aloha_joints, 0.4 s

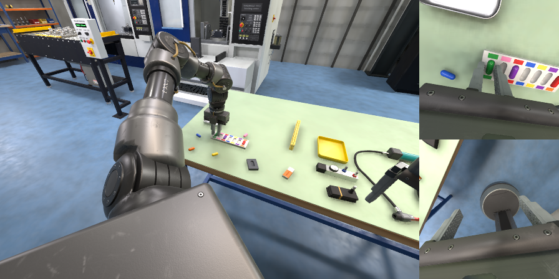R joints 147 -13 -131 94 -27 51 -153, 454 53 236, 0 0 -100, 0 -100 0, 110. L joints -41 115 8 81 -57 24 137, 408 683 24, 0 0 -100, 62 -78 0, 20. Torso joints 620. Camera 87 78 528, 33 71 -63, 90 -43 0
[-0.719, 2.001, 0.140, 1.407, -0.998, 0.412, 2.387, 0.18, 2.564, -0.235, -2.290, 1.636, -0.469, 0.896, -2.678, 1.00, 0.620]

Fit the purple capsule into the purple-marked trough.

[-0.687, 2.008, 0.132, 1.415, -1.022, 0.418, 2.386, 0.18, 2.565, -0.233, -2.289, 1.638, -0.469, 0.895, -2.677, 1.00, 0.621]
